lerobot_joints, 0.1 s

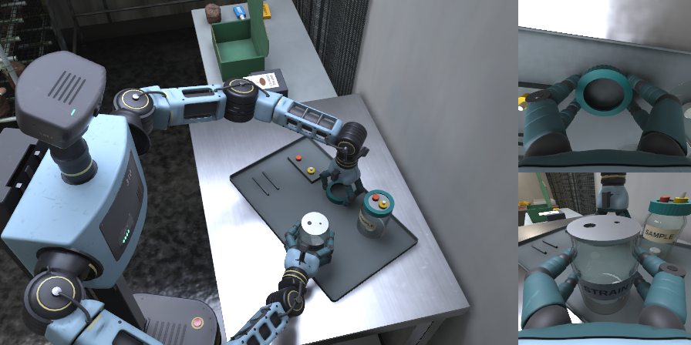R joints 65 23 -98 78 14 19 142, 524 126 64, 24 96 -17, 97 -25 -1, 70, tips 19 -42 130, 19 43 131, -19 44 131, -19 -42 131. L joints 73 37 -77 57 -103 85 -22, 594 311 19, 0 0 -100, 76 -65 0, 57, tips 20 35 130, 19 -38 131, -19 -39 131, -19 37 131. Torso joints 750. Base. Camera 482 -522 1118, -9 62 -78, 99 13 -1
{"right_j1.pos": 64.7, "right_j2.pos": 22.6, "right_j3.pos": -97.6, "right_j4.pos": 77.6, "right_j5.pos": 14.3, "right_j6.pos": 18.6, "right_j7.pos": 141.5, "right_grip.pos": 62, "right_thumb_x.pos": 18.6, "right_thumb_y.pos": -42.3, "right_thumb_z.pos": 130.3, "right_index_x.pos": 18.6, "right_index_y.pos": 43.4, "right_index_z.pos": 131.3, "right_middle_x.pos": -18.6, "right_middle_y.pos": 43.6, "right_middle_z.pos": 131.2, "right_ring_x.pos": -18.6, "right_ring_y.pos": -42.3, "right_ring_z.pos": 131.3, "left_j1.pos": 72.9, "left_j2.pos": 37.4, "left_j3.pos": -77.1, "left_j4.pos": 57.0, "left_j5.pos": -102.9, "left_j6.pos": 84.6, "left_j7.pos": -21.8, "left_grip.pos": 51, "left_thumb_x.pos": 19.9, "left_thumb_y.pos": 35.3, "left_thumb_z.pos": 129.7, "left_index_x.pos": 18.6, "left_index_y.pos": -37.8, "left_index_z.pos": 130.7, "left_middle_x.pos": -18.6, "left_middle_y.pos": -39.2, "left_middle_z.pos": 131.0, "left_ring_x.pos": -18.6, "left_ring_y.pos": 36.8, "left_ring_z.pos": 130.7, "t1.pos": 750.3, "forward.pos": 0.0, "left.pos": 0.0, "turn_left.pos": 0.0}

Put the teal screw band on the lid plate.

{"right_j1.pos": 64.4, "right_j2.pos": 22.5, "right_j3.pos": -97.4, "right_j4.pos": 77.3, "right_j5.pos": 14.3, "right_j6.pos": 19.0, "right_j7.pos": 141.4, "right_grip.pos": 49, "right_thumb_x.pos": 18.5, "right_thumb_y.pos": 2.2, "right_thumb_z.pos": 115.1, "right_index_x.pos": 18.6, "right_index_y.pos": -21.4, "right_index_z.pos": 98.3, "right_middle_x.pos": -18.6, "right_middle_y.pos": -22.4, "right_middle_z.pos": 97.3, "right_ring_x.pos": -18.6, "right_ring_y.pos": 21.3, "right_ring_z.pos": 98.3, "left_j1.pos": 73.5, "left_j2.pos": 37.7, "left_j3.pos": -76.9, "left_j4.pos": 57.8, "left_j5.pos": -102.7, "left_j6.pos": 85.5, "left_j7.pos": -20.8, "left_grip.pos": 38, "left_thumb_x.pos": 18.5, "left_thumb_y.pos": -6.9, "left_thumb_z.pos": 112.5, "left_index_x.pos": 18.6, "left_index_y.pos": 23.7, "left_index_z.pos": 93.3, "left_middle_x.pos": -18.6, "left_middle_y.pos": 23.3, "left_middle_z.pos": 94.5, "left_ring_x.pos": -18.6, "left_ring_y.pos": -23.2, "left_ring_z.pos": 93.9, "t1.pos": 750.3, "forward.pos": 0.0, "left.pos": -0.1, "turn_left.pos": 0.0}
